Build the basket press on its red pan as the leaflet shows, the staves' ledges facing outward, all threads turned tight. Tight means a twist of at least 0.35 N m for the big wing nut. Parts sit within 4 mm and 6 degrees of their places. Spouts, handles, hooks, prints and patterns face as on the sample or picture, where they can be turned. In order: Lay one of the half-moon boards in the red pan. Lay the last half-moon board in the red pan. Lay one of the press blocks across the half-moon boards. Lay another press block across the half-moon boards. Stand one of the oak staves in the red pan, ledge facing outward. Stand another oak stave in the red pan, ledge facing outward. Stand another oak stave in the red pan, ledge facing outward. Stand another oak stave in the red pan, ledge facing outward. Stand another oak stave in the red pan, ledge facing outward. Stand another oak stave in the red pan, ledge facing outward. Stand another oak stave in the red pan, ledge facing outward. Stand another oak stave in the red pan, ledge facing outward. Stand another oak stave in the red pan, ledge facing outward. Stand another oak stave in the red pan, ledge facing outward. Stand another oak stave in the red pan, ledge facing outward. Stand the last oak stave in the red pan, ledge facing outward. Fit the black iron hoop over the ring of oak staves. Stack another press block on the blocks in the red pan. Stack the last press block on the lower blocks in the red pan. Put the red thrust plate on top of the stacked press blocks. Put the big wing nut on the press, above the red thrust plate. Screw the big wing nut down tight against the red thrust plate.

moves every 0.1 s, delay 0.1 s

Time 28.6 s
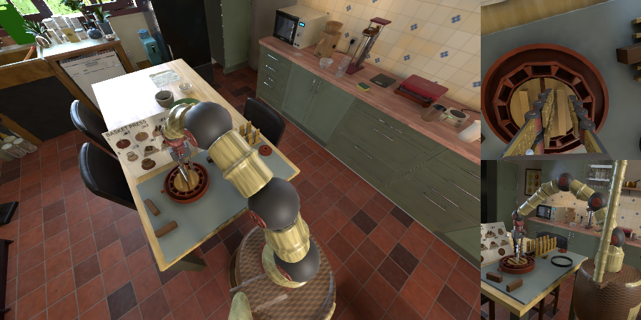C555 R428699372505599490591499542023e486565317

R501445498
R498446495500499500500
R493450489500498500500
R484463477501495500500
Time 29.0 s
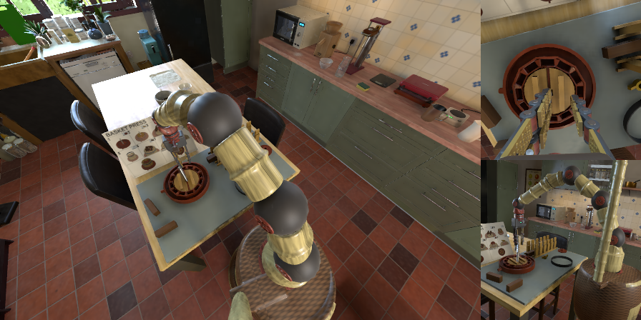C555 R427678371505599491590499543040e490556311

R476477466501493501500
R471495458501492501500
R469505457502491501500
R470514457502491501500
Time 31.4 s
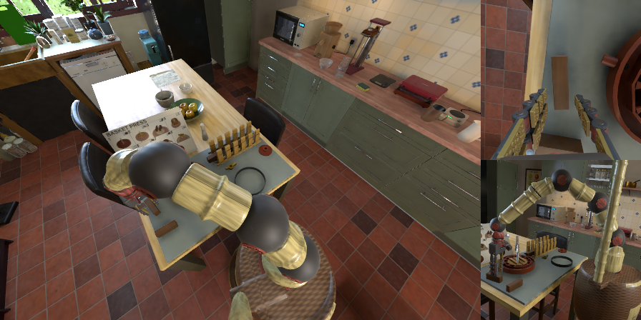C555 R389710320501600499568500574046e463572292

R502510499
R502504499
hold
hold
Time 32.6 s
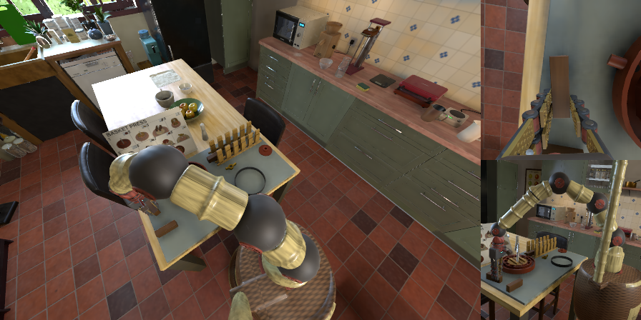C555 R389714320500600499568501574027e462573292

R503491500
R507483500500498500500
R517474502500492500500
R529469504500486500500
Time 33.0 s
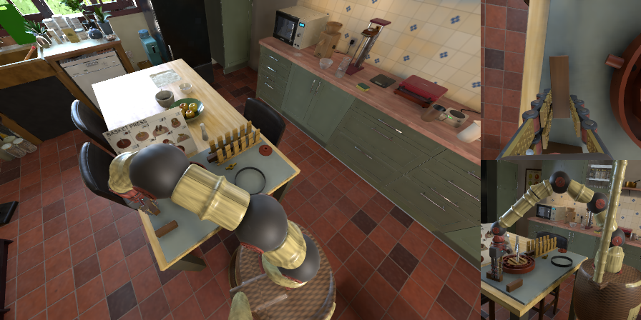C555 R391710320500600499566501575027e467569292

R538467507501481500500
R540469510501478500500
R540472513500477500500
R538473516500477499500
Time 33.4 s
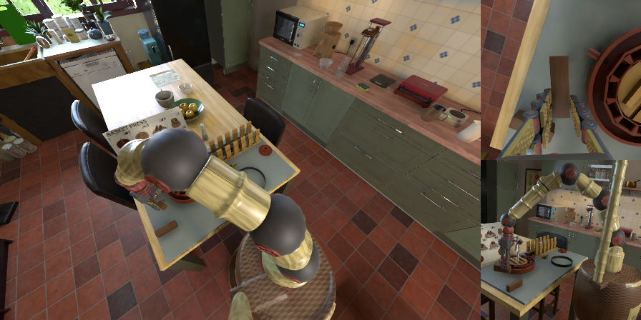C555 R405698324499600500543501590027e479557292

R535474520500477499500
R533475523500477500500
R531475526500476500500
R529475529501476500500
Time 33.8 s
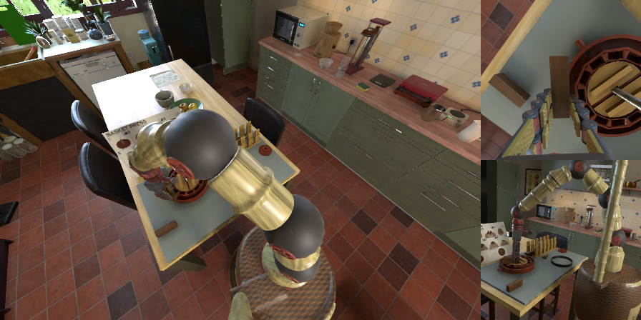C555 R419688332498600498511502599027e491549293

R527475532501476499500
R524476535501477500500
R520480537500478500500
R517489535500480500500
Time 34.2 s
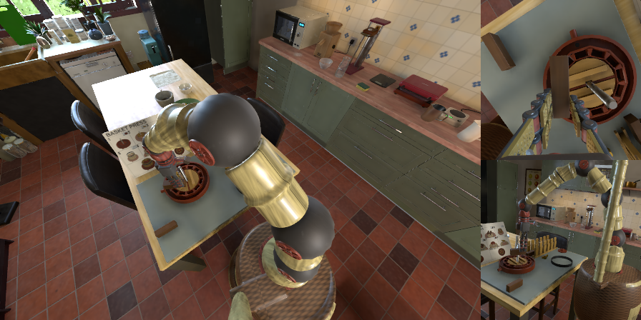C555 R429679346498600498477501597027e498546297

R512507527501485499500
R507522517501491500500
R504533507501496500500
R502534501
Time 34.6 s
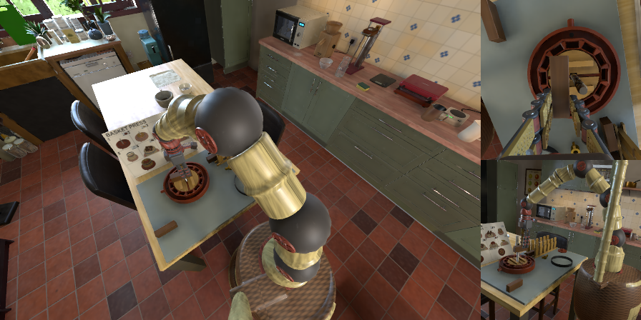C555 R432684356499600497459502591027e495551303

R501526499
R501516498
R502506499
R502501499
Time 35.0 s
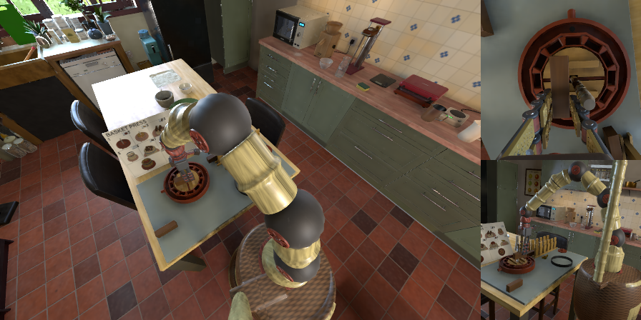C555 R433694356499600498458502591027e493554305

hold
hold
R501501501
R500503503499500500500
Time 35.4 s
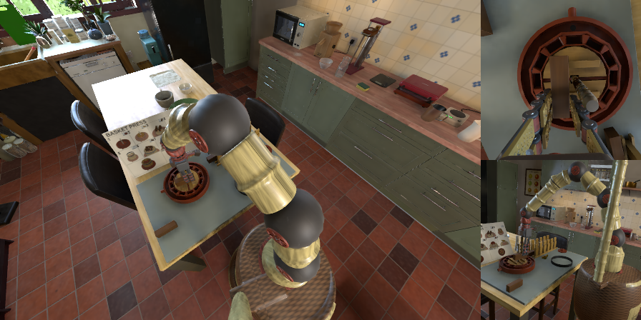C555 R433695356499600498458501591027e492555306

R501506502
R501507501
R502507499
R501505499
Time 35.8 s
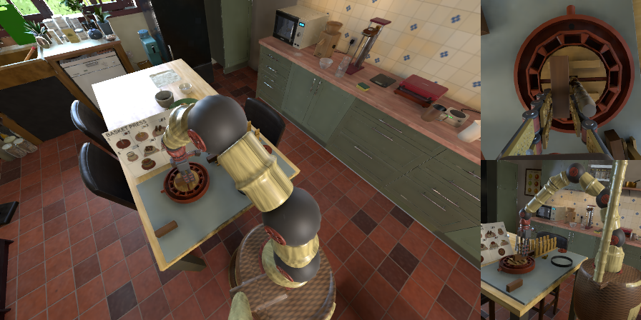C555 R432698357499600497459503591027e491557307

R501502499
R502500499
hold
hold
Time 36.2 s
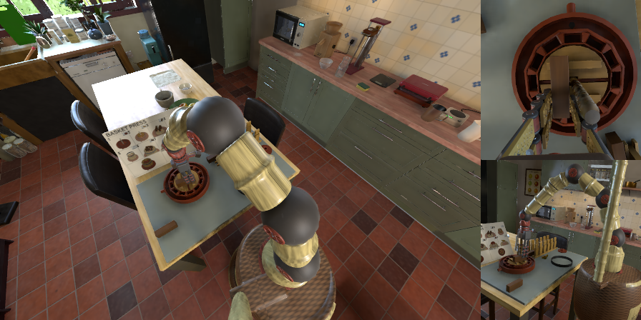C555 R432699357499600497458502591027e490557308

R502499499500500500510
hold
hold
hold
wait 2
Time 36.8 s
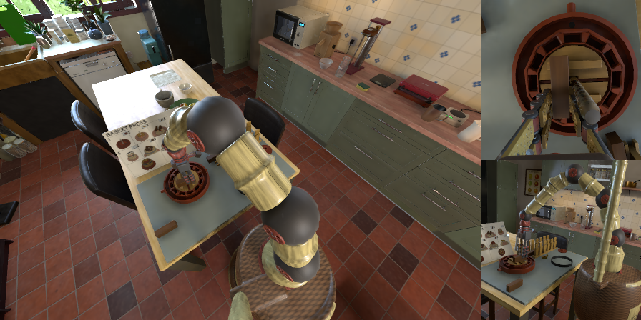C555 R433700357500600497458502591033e490557308

hold
hold
R501493500
R501486500
R501473499
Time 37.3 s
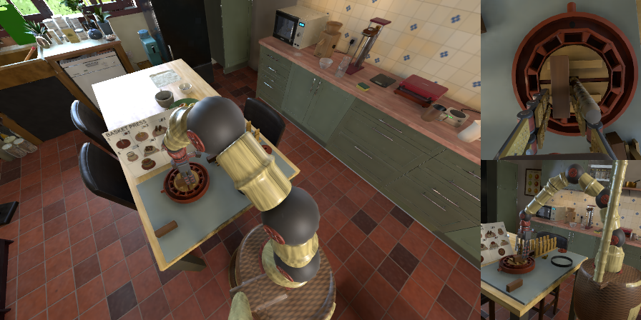C555 R432698357499600497458502591037e491556307

R502460497500502500500
R502453492500508500509
R502456484500516500500
R502468478500524500500
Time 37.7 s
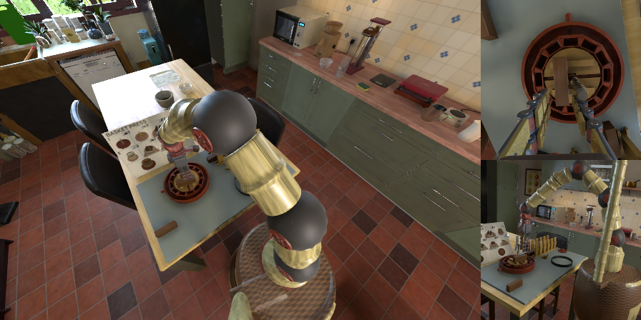C555 R433683355499600498466502594037e498548300

R502483473500529499500
R501495471499532499500
R499503471499533500500
R499507472500533500500
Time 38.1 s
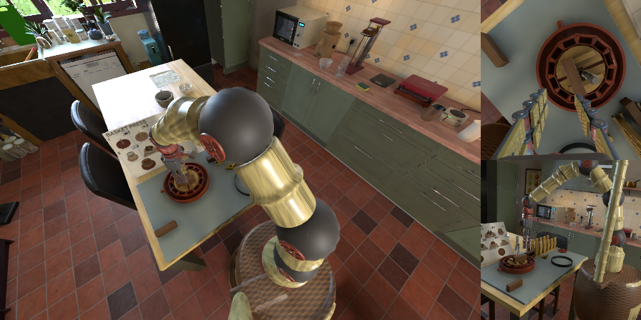C555 R432677345499600499507502600046e500544293

R499509472500532500500
R497508472499532500500
R496509473499532500500
R495509473499533500500
